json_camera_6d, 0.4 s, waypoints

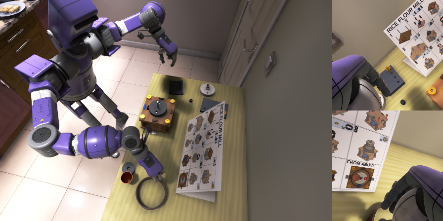R -46 260 785, 1 53 85, 68 62 -39, 17, tips 15 33 123, 21 63 125, 4 66 125, -13 67 122. L 7 -244 911, -2 55 84, -89 -39 23, 21, tips 15 -22 124, 15 -72 125, 7 -44 74, -10 -40 66. Base. Camera 1786, 1 -55 -83
{"right": {"position": [-0.046, 0.260, 0.785], "rotation": [0.734, -0.579, 0.356, 0.680, 0.620, -0.392], "gripper": 0.017, "thumb": [0.015, 0.033, 0.123], "index": [0.021, 0.063, 0.125], "middle": [0.004, 0.066, 0.125], "ring": [-0.013, 0.067, 0.122]}, "left": {"position": [0.007, -0.244, 0.911], "rotation": [-0.452, 0.741, -0.497, -0.892, -0.389, 0.231], "gripper": 0.021, "thumb": [0.015, -0.022, 0.124], "index": [0.015, -0.072, 0.125], "middle": [0.007, -0.044, 0.074], "ring": [-0.010, -0.040, 0.066]}, "base": [0.000, 0.000, 0.000]}

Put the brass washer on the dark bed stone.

{"right": {"position": [-0.047, 0.398, 0.741], "rotation": [0.890, -0.377, 0.258, 0.456, 0.746, -0.485], "gripper": 0.023, "thumb": [0.015, 0.028, 0.124], "index": [0.021, 0.066, 0.125], "middle": [0.004, 0.066, 0.125], "ring": [-0.013, 0.067, 0.122]}, "left": {"position": [0.008, -0.244, 0.911], "rotation": [-0.452, 0.741, -0.497, -0.892, -0.390, 0.231], "gripper": 0.021, "thumb": [0.015, -0.021, 0.124], "index": [0.015, -0.072, 0.126], "middle": [0.006, -0.044, 0.074], "ring": [-0.010, -0.040, 0.066]}, "base": [0.000, 0.000, 0.000]}
